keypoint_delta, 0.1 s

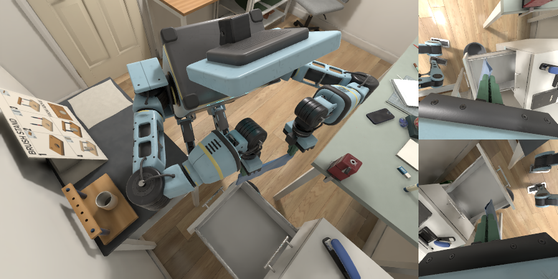R 148 663 241, 8 98 -18, -39 20 90, 2. L 343 665 327, 8 98 -18, 39 -19 -90, 3. Base. Camera 1567, 3 87 49, 100 -3 0

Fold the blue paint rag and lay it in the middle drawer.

R499500500498500504502499496 L499500500502498496499500504 B503501531
